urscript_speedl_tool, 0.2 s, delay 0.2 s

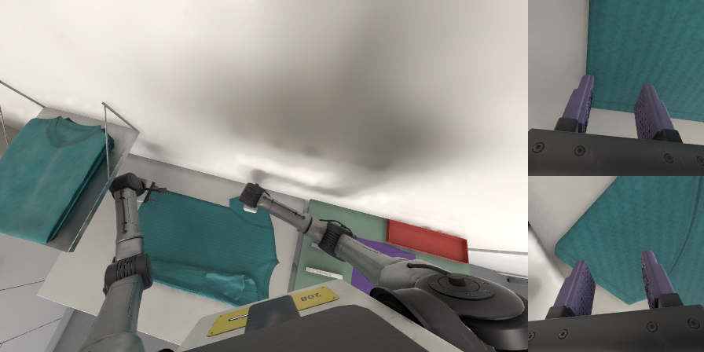R -45 799 129, 0 100 0, -25 0 -97, 53. L -520 807 174, 0 100 0, -25 0 -97, 47. Base. Head -14 72. Camera 852, 0 95 31, 100 0 0

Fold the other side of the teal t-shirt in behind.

speedl(in_tool([0.015, -0.029, 0.054, 0.00, 0.00, 0.00]), a=5) # right
rq_move(112) # right
speedl(in_tool([-0.003, -0.010, 0.041, 0.00, 0.00, 0.00]), a=5) # left
rq_move(128) # left
set_base([0.000, 0.000, 0.00])
set_head([0.00, 0.00])
